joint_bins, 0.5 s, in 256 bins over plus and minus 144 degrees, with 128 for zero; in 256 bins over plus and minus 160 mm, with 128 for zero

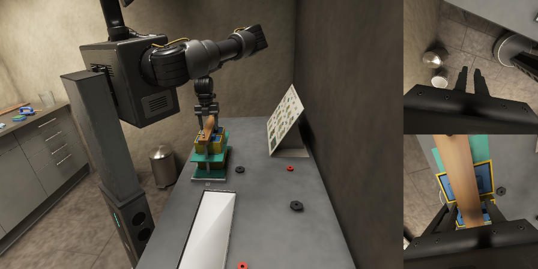R joints 94 6 -113 128 -69 -11 -6, 346 -83 1017, 0 0 -100, 57 -82 0, 62. L joints 114 52 -125 100 -73 12 -94, 506 430 1117, 0 0 -100, -76 -65 0, 16. Torso joints 888. Base. Camera -334 -848 1486, 57 69 -44, 73 -68 -13

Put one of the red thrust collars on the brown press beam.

132 131 129 130 128 132 127 145 128 128 128 128 128 128 128 38 128 128 128 128
